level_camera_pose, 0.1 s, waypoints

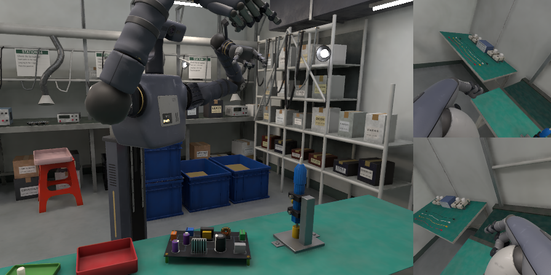R 113 -141 708, 63 58 53, 64 1 -77, 72, tips 15 -12 123, 16 105 124, 6 43 74, -10 40 66, -21 39 60. L 165 -88 1168, 5 57 -82, -100 0 -6, 96, tips 15 12 123, 24 -105 124, 6 -106 125, -10 -40 66, -21 -39 60. Base. Camera 381, 0 18 98, 100 0 0
R528465427563558553564501423072t500500500i500500500m500500500r500500500l500500500 L541478542505557418400500494096t500500500i500500500m500500500r500500500l500500500 B500500500

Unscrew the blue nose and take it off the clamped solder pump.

R527464427564557552563500422071l501500501 L540477542505557418400500494096i499500500l501500501 B508500492
